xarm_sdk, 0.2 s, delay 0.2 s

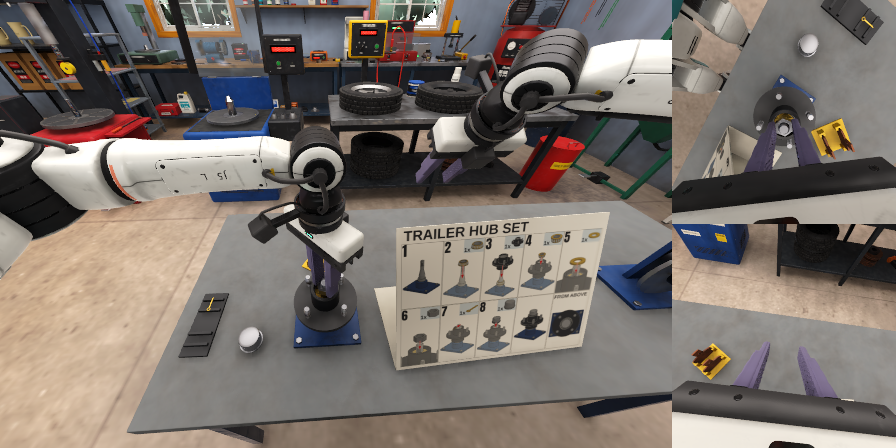R 583 -241 1082, 57 0 -82, 0 -100 0, 50. L 400 6 958, 0 0 -100, 74 67 0, 28. Base. Camera 153 -4 1337, 74 -3 -67, -5 -100 0
right.set_servo_cartesian([582.9, -241.2, 1081.7, 179.9, -35.0, 0.3])
right.set_gripper_position(333)
left.set_servo_cartesian([399.6, 6.5, 957.5, -179.8, 0.0, 132.4])
left.set_gripper_position(185)
base.move(0.0, 0.0, 0.0)

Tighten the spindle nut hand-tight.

right.set_servo_cartesian([582.7, -240.9, 1081.6, 179.9, -35.0, 0.3])
left.set_servo_cartesian([399.7, 6.6, 957.6, -179.8, 0.0, 117.1])
left.set_gripper_position(264)
base.move(0.0, 0.1, 0.0)
